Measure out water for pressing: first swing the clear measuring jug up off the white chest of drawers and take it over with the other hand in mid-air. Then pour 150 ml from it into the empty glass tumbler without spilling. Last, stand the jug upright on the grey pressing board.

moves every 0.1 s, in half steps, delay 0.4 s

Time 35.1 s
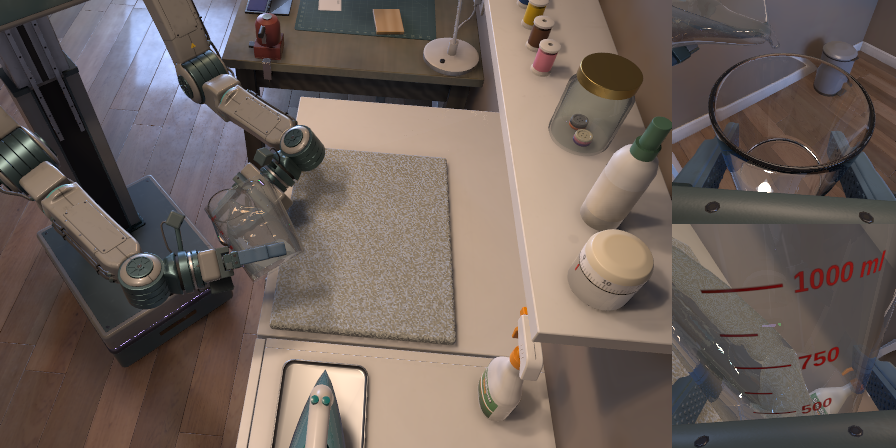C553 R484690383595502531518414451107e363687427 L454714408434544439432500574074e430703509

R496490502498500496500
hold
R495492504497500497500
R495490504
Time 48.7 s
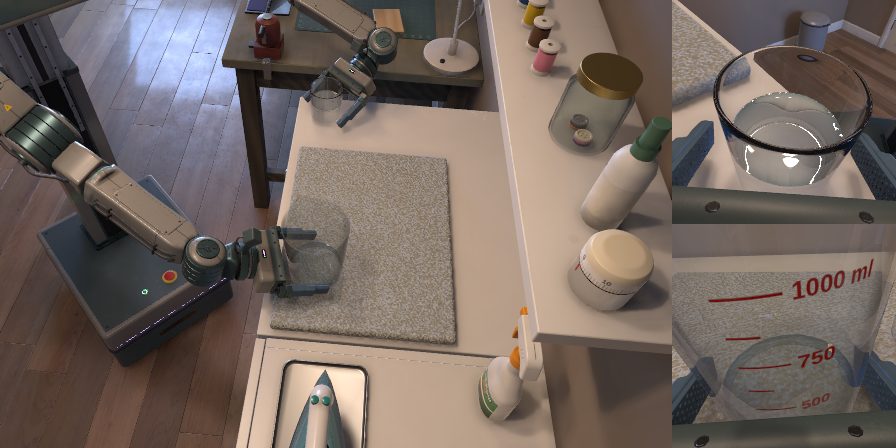C553 R500720397593531522522503403110e375679431 L499726507434544439432500573110e459679585

R416452459 L544434544
R420454459 L534446536
R429460464 L523458525
R446468475 L511476515
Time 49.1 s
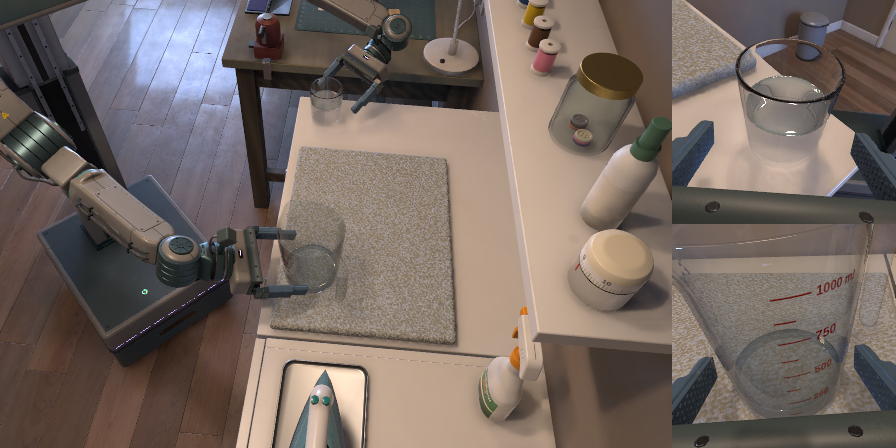C553 R489715393593531522522503403110e368687436 L508720516434544439432500573110e463674586

R463476483
R477486492 L499494503
hold
hold
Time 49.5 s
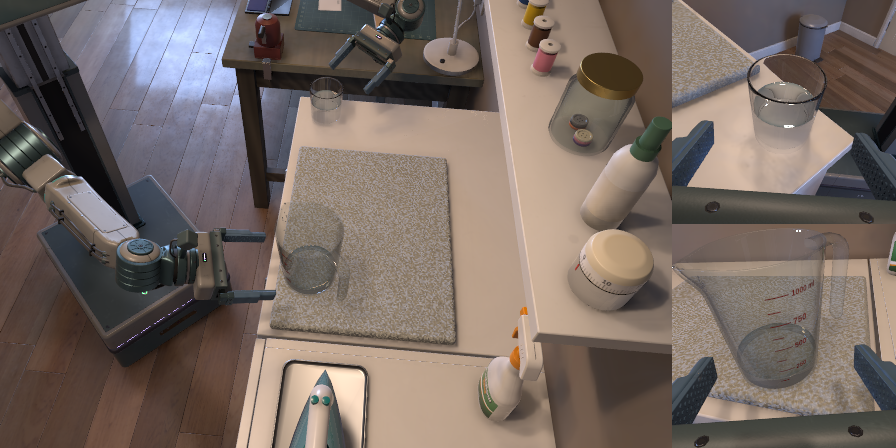C553 R476708386593531522522503402110e359694436 L514711521434544439432500573110e467668588

R497496499
hold
hold
hold
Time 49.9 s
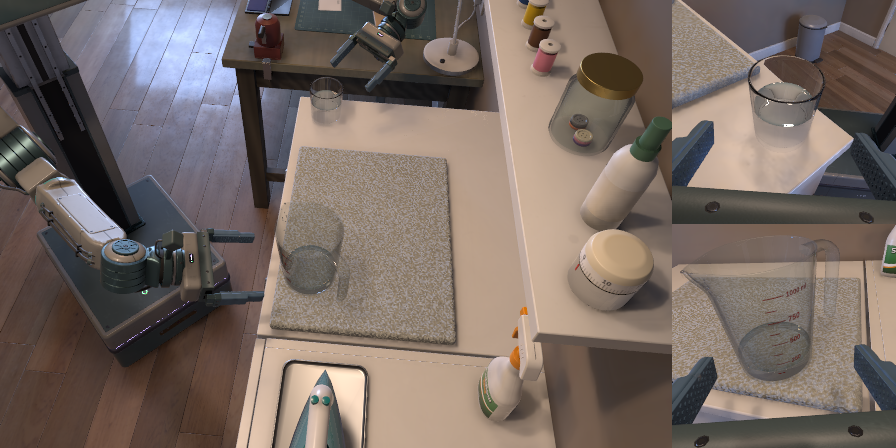C553 R473706384593530522522503403110e356695435 L515711522434544439432500573110e468667588

hold
R497498499
R499500498
hold
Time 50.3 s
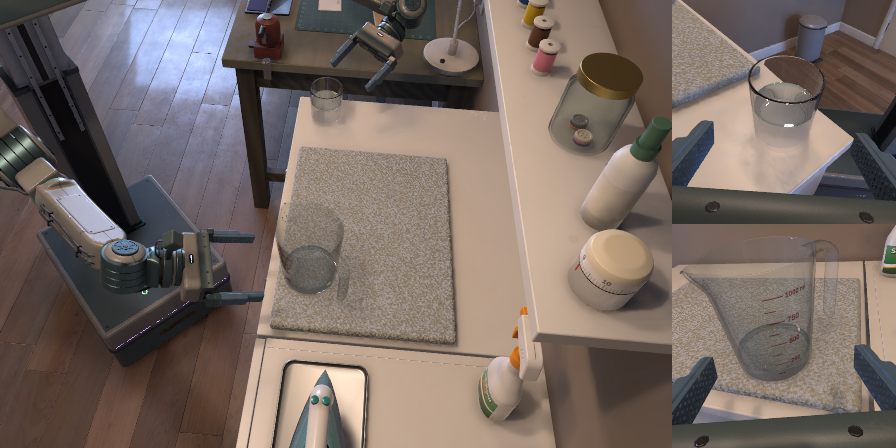C553 R473706384593530522522503403110e356695435 L515711522434544439432500573110e468667588

R497498499
hold
hold
hold
